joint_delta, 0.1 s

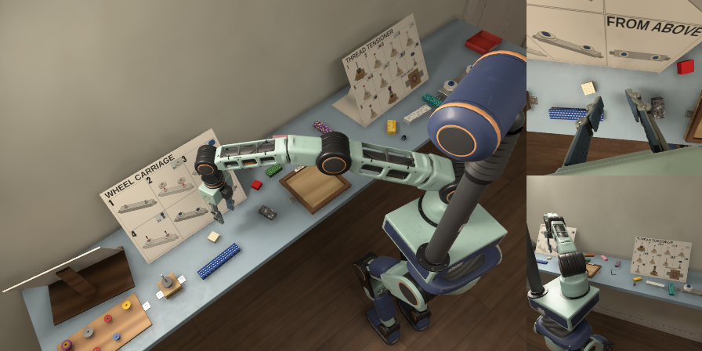R joints -58 67 5 33 -4 81 28, 389 596 99, 0 0 -100, 53 -85 0, 50. Torso joints 336. Base. Camera -350 686 1217, 58 -19 -79, -44 -89 -10

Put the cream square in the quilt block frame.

R500499500501500499500501 B495526500
